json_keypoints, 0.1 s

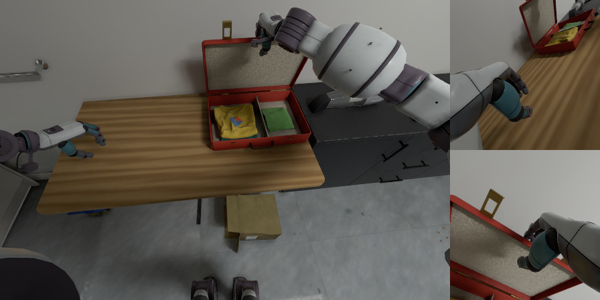R 852 -139 348, 48 5 -87, 87 10 49, 40, tips 21 29 153, 30 90 155, 6 89 155. L 506 480 153, 17 -10 -98, -86 47 -20, 35, tips 21 -30 153, 30 -85 155, 6 -86 154. Base. Head 0 56. Camera 112 0 727, 56 0 -83, 0 -100 0
{"right": {"points": [794.1, -144.9, 452.9, 826.0, -141.9, 333.4, 878.2, -135.9, 362.6], "thumb": [20.8, 28.9, 153.4], "index": [30.0, 90.4, 155.2], "middle": [5.7, 88.5, 154.6]}, "left": {"points": [485.4, 492.3, 270.8, 482.6, 492.9, 147.7, 529.7, 467.0, 158.7], "thumb": [21.1, -30.4, 153.1], "index": [29.9, -85.4, 154.7], "middle": [5.7, -85.9, 154.5]}, "base": [0.0, 0.0, 0.000], "head": [0.001, 0.980]}

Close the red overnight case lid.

{"right": {"points": [768.4, -147.5, 443.2, 803.8, -144.0, 324.7, 855.3, -138.1, 355.7], "thumb": [20.9, 28.2, 153.6], "index": [29.5, 88.7, 154.6], "middle": [5.7, 87.8, 154.3]}, "left": {"points": [485.4, 492.4, 270.6, 482.4, 493.0, 147.5, 529.7, 467.1, 158.5], "thumb": [21.2, -30.4, 153.1], "index": [30.6, -85.3, 154.8]}, "base": [-0.1, 0.1, 0.000]}
